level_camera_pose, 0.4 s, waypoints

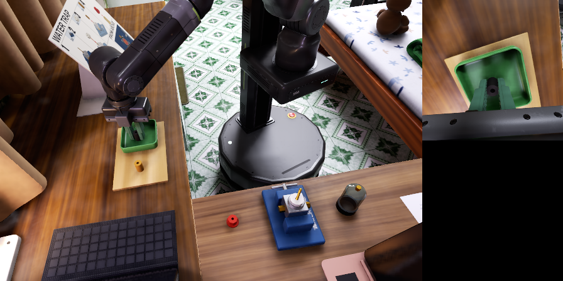R -244 556 521, 0 100 0, 100 0 -6, 17. Camera 1335, -5 75 66, 100 6 0
R439639380500600500600500494017

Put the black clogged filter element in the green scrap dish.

R440645381500600500600500494000
